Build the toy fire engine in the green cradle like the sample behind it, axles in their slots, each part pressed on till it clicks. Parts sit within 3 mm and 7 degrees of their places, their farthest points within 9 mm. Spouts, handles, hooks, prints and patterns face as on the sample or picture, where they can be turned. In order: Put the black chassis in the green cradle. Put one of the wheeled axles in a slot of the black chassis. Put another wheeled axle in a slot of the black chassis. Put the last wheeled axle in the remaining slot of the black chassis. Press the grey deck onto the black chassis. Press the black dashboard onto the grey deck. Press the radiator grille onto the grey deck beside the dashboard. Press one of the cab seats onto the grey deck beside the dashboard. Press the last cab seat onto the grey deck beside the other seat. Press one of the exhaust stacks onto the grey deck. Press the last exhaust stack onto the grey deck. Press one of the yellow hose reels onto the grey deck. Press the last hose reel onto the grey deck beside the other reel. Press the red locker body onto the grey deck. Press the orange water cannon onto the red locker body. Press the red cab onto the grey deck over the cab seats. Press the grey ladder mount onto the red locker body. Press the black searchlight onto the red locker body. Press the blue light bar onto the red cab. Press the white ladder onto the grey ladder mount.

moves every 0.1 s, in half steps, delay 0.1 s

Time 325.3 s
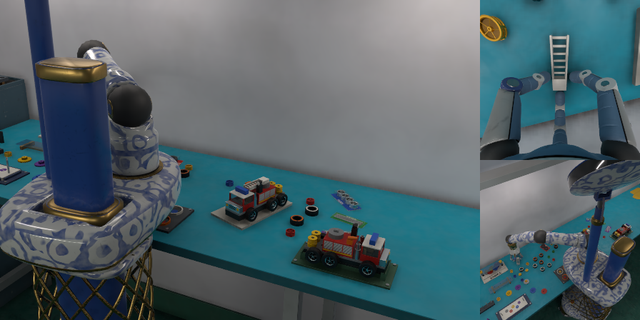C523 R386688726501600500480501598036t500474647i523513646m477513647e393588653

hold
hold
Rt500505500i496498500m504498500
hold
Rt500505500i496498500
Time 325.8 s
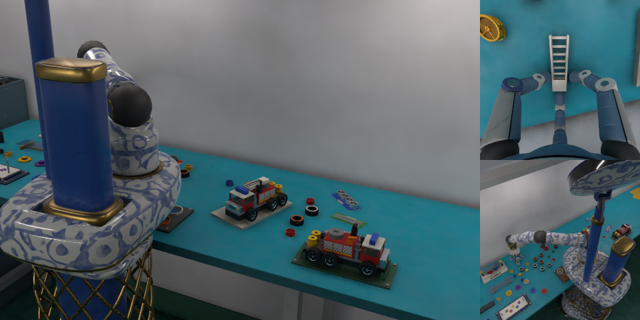C523 R386688726501600500480500598033t500476647i521512647m478513647e393588653

Rt500505500i496498500m504497500
Rt500501500i500499500m504497500
Rt500503499i496498499m503498499
Rt500507496i490494495m509495495
Rt500513494i484491491m515492492
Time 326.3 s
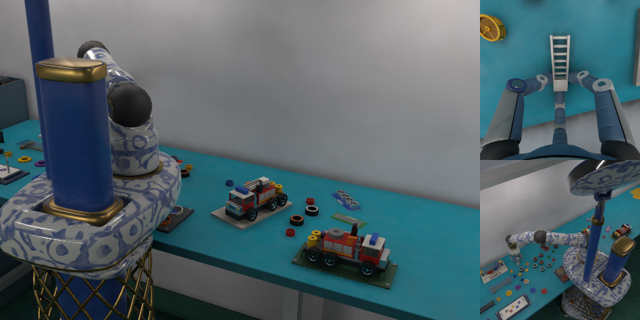C523 R386688726501600500480500598027t500479647i520511647m481511647e393588653

R501500498t500511495i486492492m513493493
Rt500508497i489493495m509495496
hold
hold
R500484500e494494494
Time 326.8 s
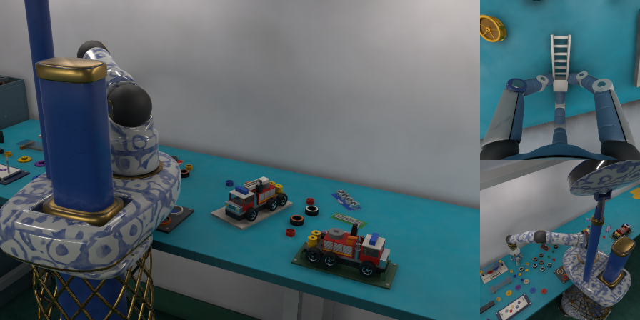C523 R386688725501600500480500598024t500481646i518511646m483510646e392588653

R503466499
R509442496
R520424493
R540408482
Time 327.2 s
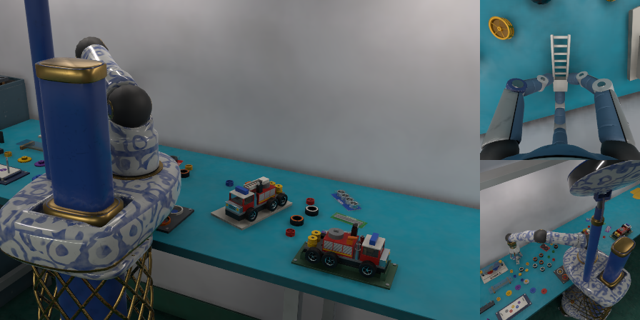C523 R387682725501600500480500598024t500480646i518511646m483510646e392584652

R561402473t500509496i489492494m510495495
R583406462498506499500t500510495i487491493m512494494e518410464
R596420456498516499500t500511494i486490492m513493493
R605440449498528499500t500512495i485490492m514493493
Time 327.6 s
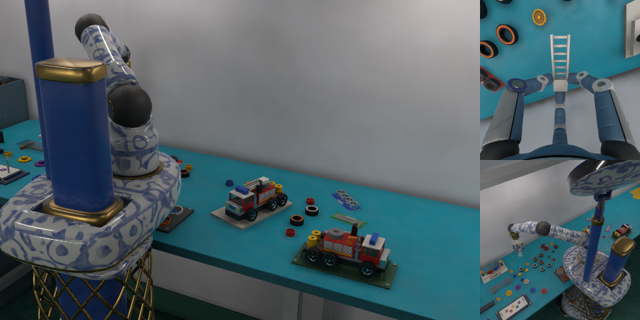C523 R399662720500600500481500598024t500481646i518511646m483510646e395566646

R613456442498540499500
R616472437498552499500
R615486434498562499500e523462481
R611496434497570501500e520474486
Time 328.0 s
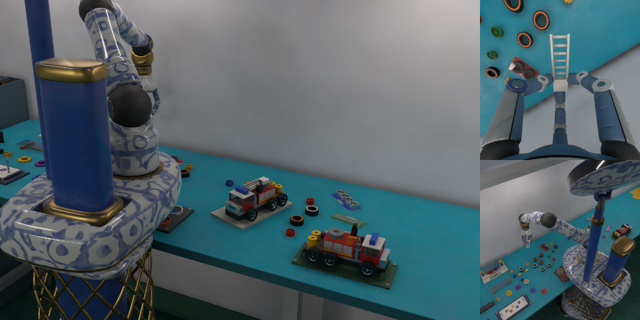C523 R421652709500600500508500600023t500481646i518510646m484510645e402551639

R607500432497574501500e521480491
R606500431498572499500e523482492
R604500430498572499500e524486495
R600500428498572499500e526488499
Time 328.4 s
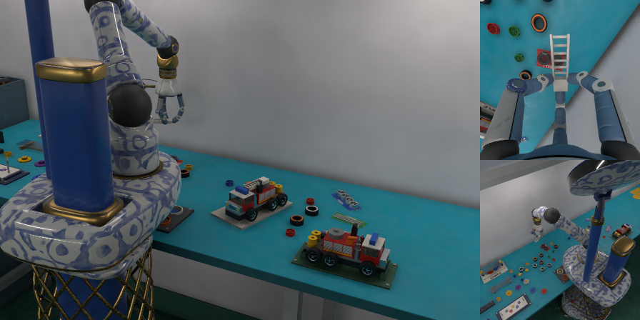C523 R444652694500600500556500583023t500481646i518510646m484510645e406546636

R599502427498572499500e527492501
R598502424498572499500e529494505
R595500421500570500500m512492494e532496509
R594500420500570500500e535498511
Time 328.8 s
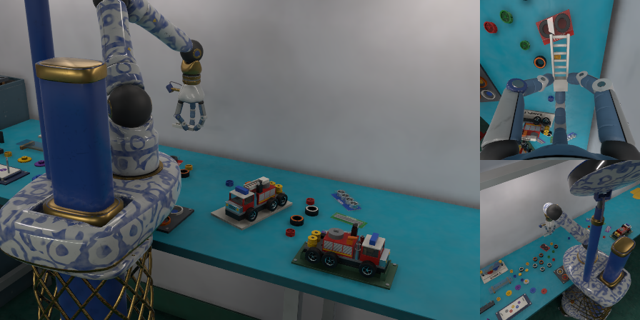C523 R465652679500600500591500543023t500481646i518510646m484510645e413544636

R593500417498572499500t500510495i487491493m510494495e539504513
R591500416497572501500t500509496i489492494m509495496e542508515
R588500414500572500500t500510495i487491493m510495495e547510518
R587500411498570499500t500511495i485490492m512494494
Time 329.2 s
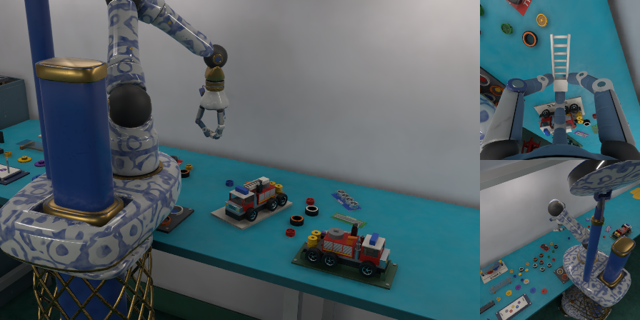C523 R484652661499600501600501491024t500481646i518510646m483510645e421544639

R585500410498570499500t500512495m513493494
R585500410498572499500
R583500407498572499500e568522518
R579500405500570500500e572526515
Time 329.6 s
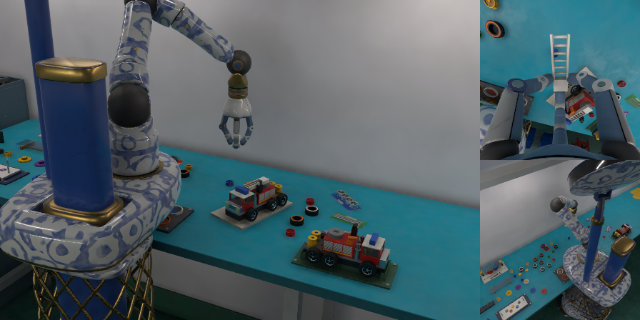C523 R503652642500600501582501443023t500481646i518510646m484510645e434546642

R578500404500570500500
R577500401498572499500
R575500400498572499500
R572500398498572499500
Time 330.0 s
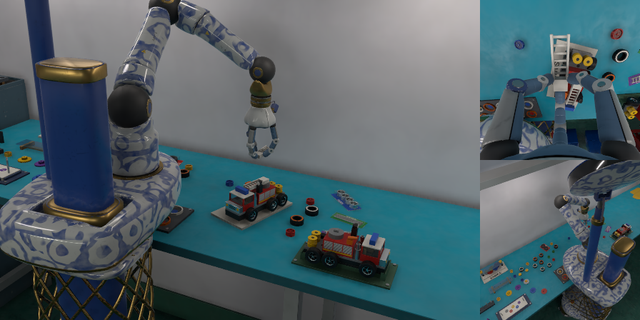C523 R519652622500600501542501409023t500481646i518510646m484510645e451551644

R569498399498570499500e589534486
R568498396498570499500e590536480
R566500395498570499500e590538471
R564500391499572497500e591538462
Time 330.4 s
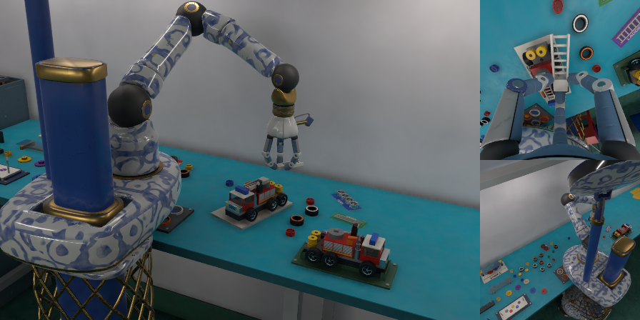C523 R534652601500600500491500400023t500481646i518510646m484510645e470558640

R562500390499572497500e587538453
R559498388498568499500e585536443
R559498384498564499500e582536432
R558498381498554499500e579536421
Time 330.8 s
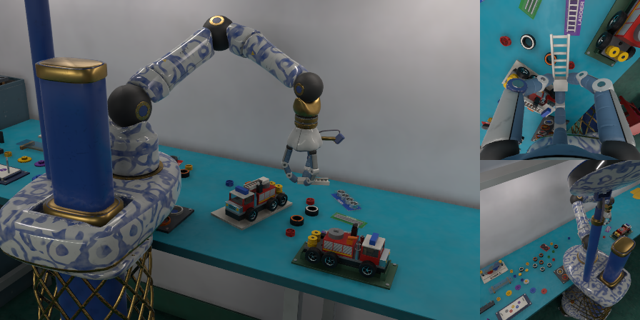C523 R547652577500600499443500418023t500481646i518510646m484510645e489566630

R555500379499542497500e573534412
R548500387499528497500t501512494i485489491m512493494e560528410
R541502399499516497500e548526415
R532514419
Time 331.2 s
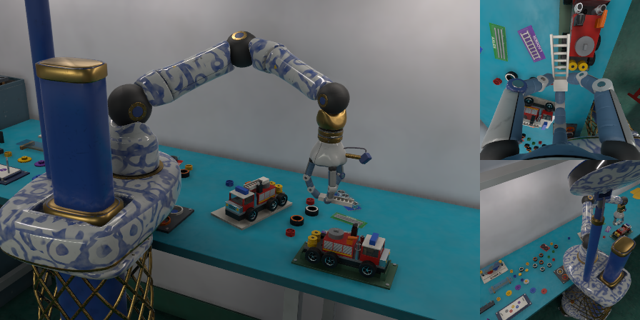C523 R558652553500600499420500441023t500481646i518510646m484510645e504573612

R524526442
R512528470
R506524490
R501514498t501508496i489492494m506496497
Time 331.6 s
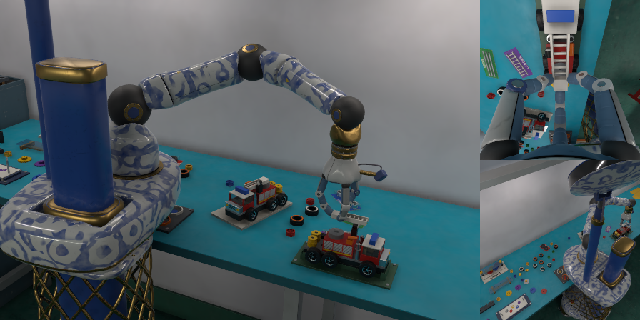C523 R563656540501600499418500443023t500481646i518510646m483510645e510578600

Rt501508496
Rt501509496
Rt501509496
hold
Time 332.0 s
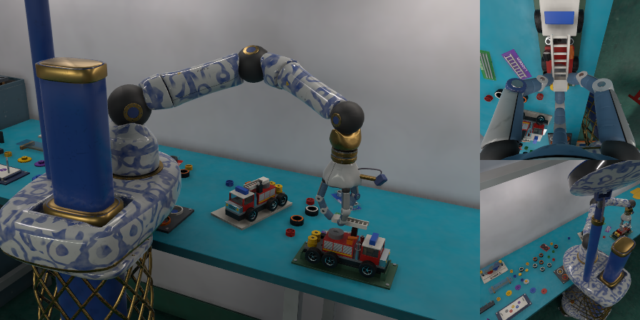C523 R563658539501600499418500443024t500480646i518510646m483510646e511579600

hold
R501504503
R501508503498502499500
R501510503
R499510502
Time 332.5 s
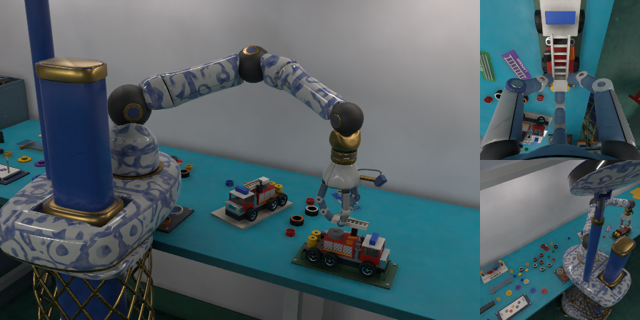C523 R563659540502600498418500443024t500480646i518510646m483510646e511579600

R500514500
R500516500
R500516500
R500518500
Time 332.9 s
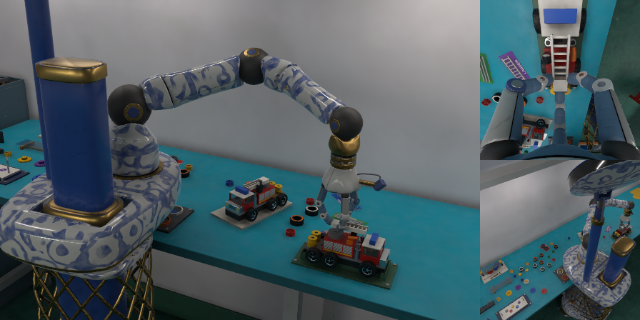C523 R563662540501600498418500443024t500480646i518510646m483510646e511581601

R500518500
R500516500
R500510500
Rt501509496i489491494m507497497
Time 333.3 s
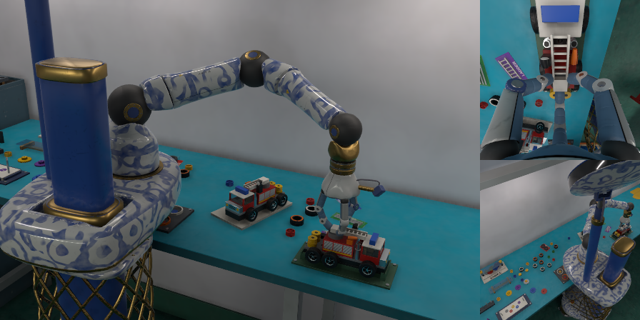C523 R563666540502600498418500443024t500480646i518510646m483510646e511582600

Rt501510496i488490494m509496497
Rt501512495i486489493m510495496
R500500500t501513495i485488492m512494495
Rt501513494i485488491
Rt501513494
Rt501513494
R500500500
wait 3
Rt501512495i486489492m511495495
Rt500506498i493494497m505497498
R500502500t500499500i500500501m500499500
Ri501500500m499500500
Rt500499500i501501500m499501500
Rt500498499i502501499m498501499
Rt500497500i503501500m497502500
Rt500491500i507504500m492505501
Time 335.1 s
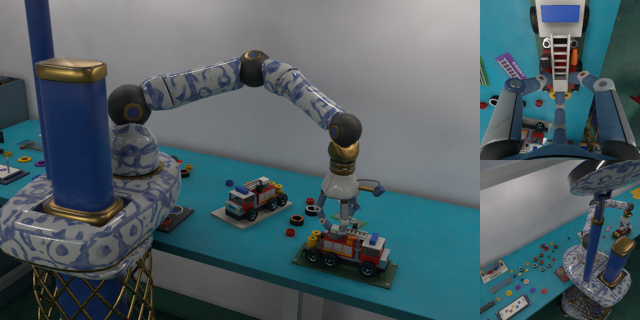C523 R563666540502600498418500443028t500478646i520512646m482510645e511582600

Ri506503500m491506501
Rt500495500i504502500m490506501
Ri501501500m496502501
Rm500500501
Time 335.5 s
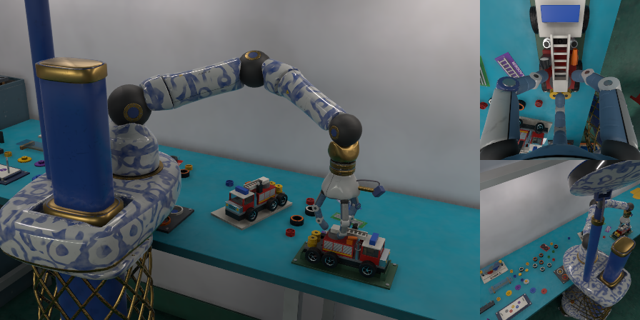C523 R563666540502600498418500443045t500470646i526515646m473516646e511582600

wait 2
R500498500
R500492500
R500484500
R499480502
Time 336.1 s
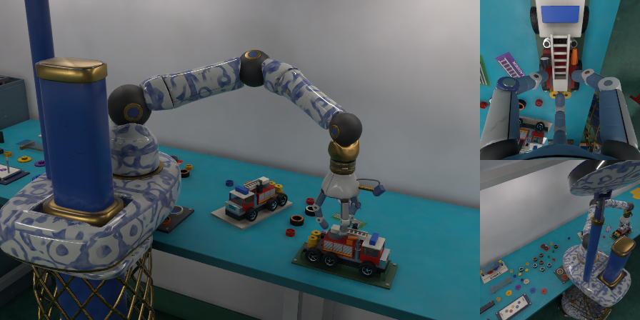C523 R563665540502600498418500443044t500470646i526515646m474515647e511582600

R499480502t500502500i498499500m503498499
R500486500t500507500i494496500m508495499
R500494500499500502500t500511501i490494501m511494500
R498498499t500511500i490494500m510494500
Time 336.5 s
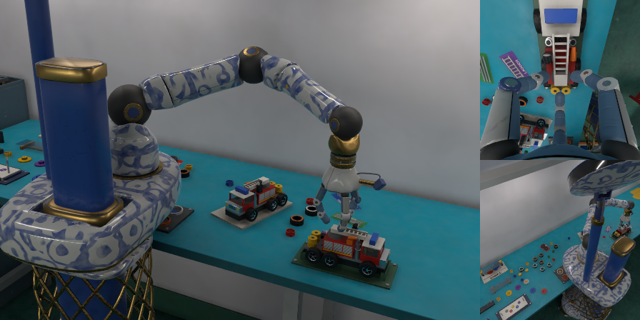C523 R563662540502600498418500443036t500474646i523513646m478513646e511580601

Rt500511500i490494500m510494500
R500500500502500501500t500502499i497498499m503498499
R500500500t500506498i492496496m508495496
Rt500503500i497498500m503498500
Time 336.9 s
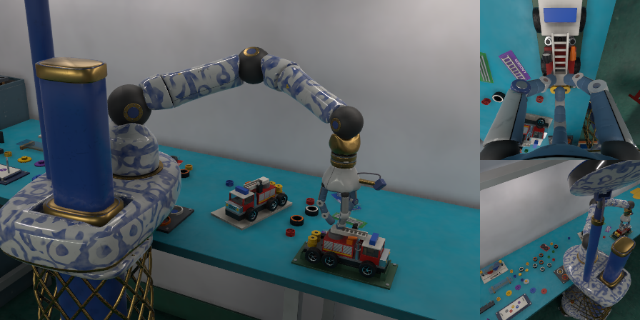C523 R563662540501600498418499443015t500484646i514508646m487507646e511580600

Rt500503501
R497500501501500503500t500502501i499499502
Rt500503499i496498498m504498498
Rt500502500i499500500m501500500
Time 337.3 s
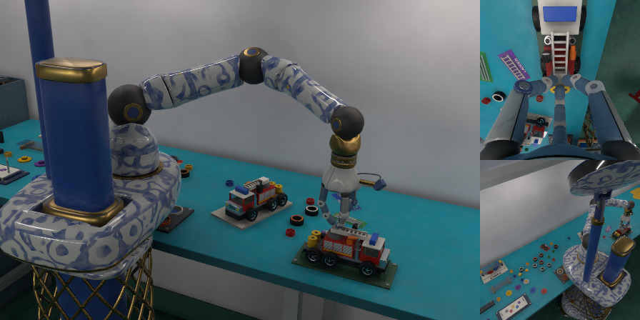C523 R563662540499600498418499443007t500488646i510506647m490506647e511580600

Rt500504498i495497497m505497497
R500502500t500507497i491495495m509495495
R500508500t500499501i501501501m499501501
R500514500
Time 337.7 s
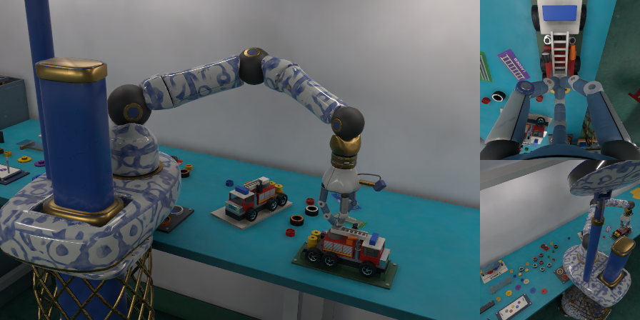C523 R563662540499600499418499443000t500492645i506503644m494503644e511580600

R500518500i503502502
R500522500m498501501
R500526500t500497501
R500528500m497501502
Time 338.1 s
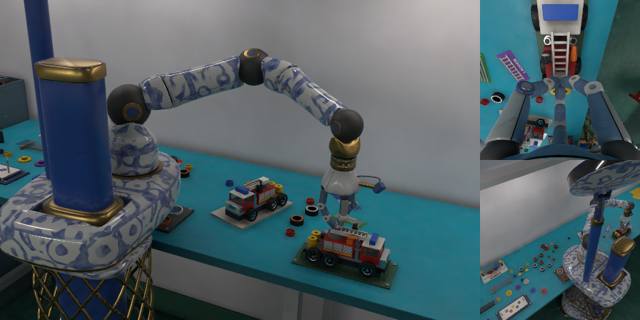C523 R563663540500600499418499443002t500491645i508505645m492505645e511581600

Rt500496502i503501502
Ri502501501m498501501
Rt500503499i495497498m504497498
R500526500t500505498i493496496m507496496
R500520500t500502499i495497498m505497498
R498512499t500497502i502500501m498501501
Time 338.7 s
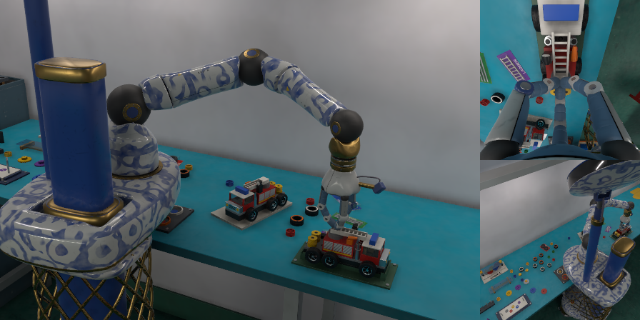C523 R563664540500600499418499443000t500492644i506504644m494504644e511581599

R498502499t500494503i505503503m495503503
R498488499t500492503i507504503m493504503
R498472499t500485502i512507502m488507502e498494503
R499456502t500483501i515508501m486508501
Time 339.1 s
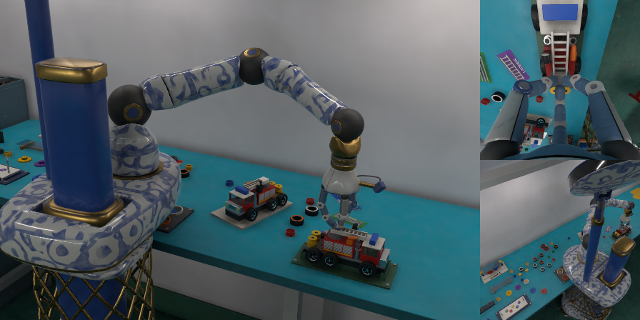C523 R563662540499600499418499443010t500486646i511506646m489506646e511580599

R498448503t500483500i516509500m484509500
R495440504t500484500i516509500m484509500
R492434509t500487500i513508500m487508500
R490432513
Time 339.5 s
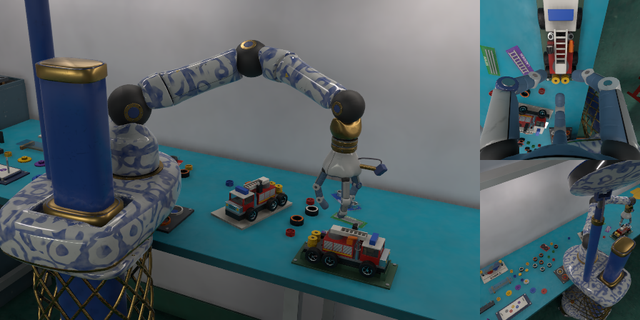C523 R562650541500600499418499443050t500466647i528516647m472516647e509576601

R489432519500496500500
R485432522500492500500m498501500e478466518
R481434529499490502500e477468524
R478442536499490502500e473468528
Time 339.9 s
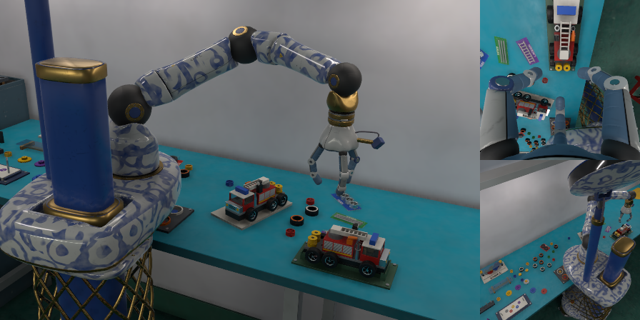C523 R560636545500600498420499440064t500460647i534520647m466520647e505568604

R472458546502488501500e468470537
R468472553502488501500
R468486556499488502500
R470496552499490502500
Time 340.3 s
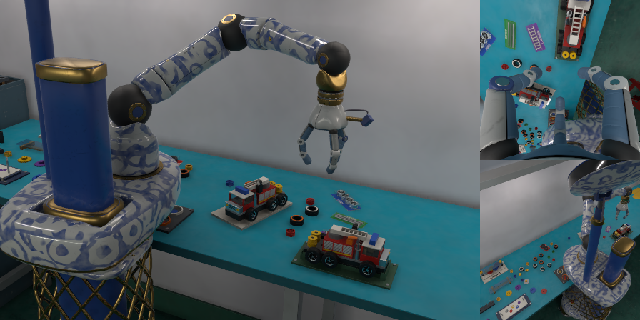C523 R554628555500600498425499434064t500460647i535520647m466520647e498561612

R472500546502492501500
R475500541502492501500
R478504536
R482508531
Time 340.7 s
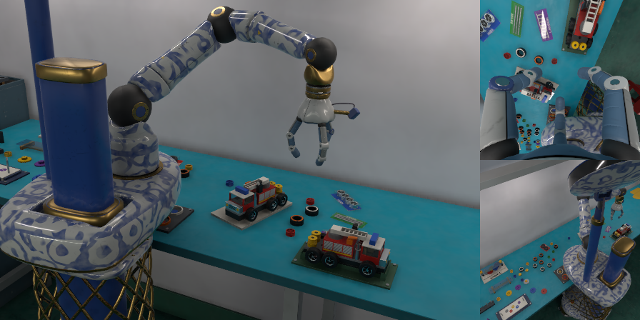C523 R548627564500600498429499429064t500460647i535520647m466520647e491558620

R488512521500498500500
R493514512
R497514505
R499510502
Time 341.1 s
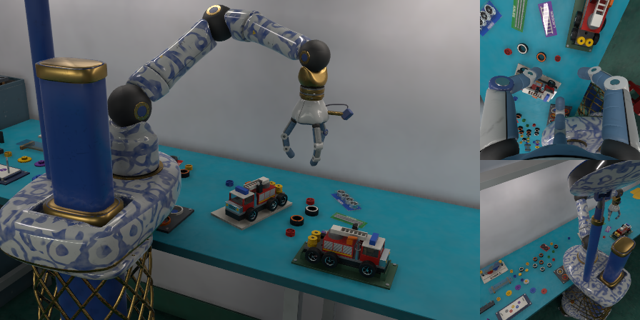C523 R546630568500600498430499428064t500460647i535520647m466520647e487557624

hold
hold
hold
hold
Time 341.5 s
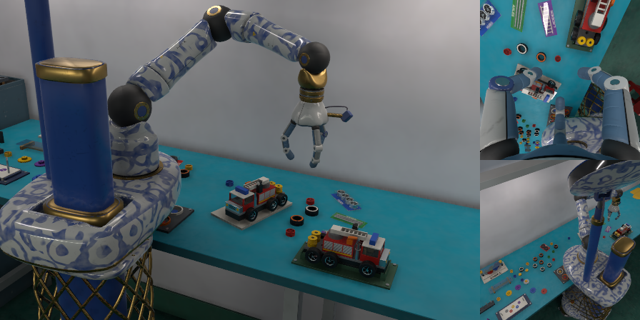C523 R546631568500600498430499428064t500460647i535520647m466520647e487557624

hold
hold
hold
hold
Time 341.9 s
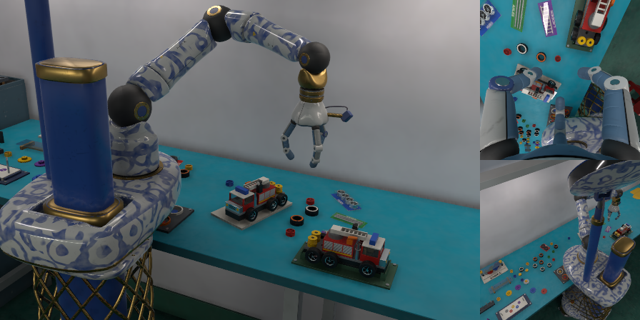C523 R546631568500600498430499428064t500460647i535520647m466520647e487557624

hold
hold
hold
hold
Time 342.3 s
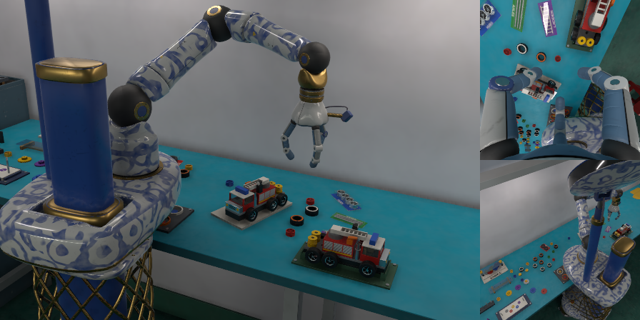C523 R546631568500600498430499428064t500460647i535520647m466520647e487557624

done
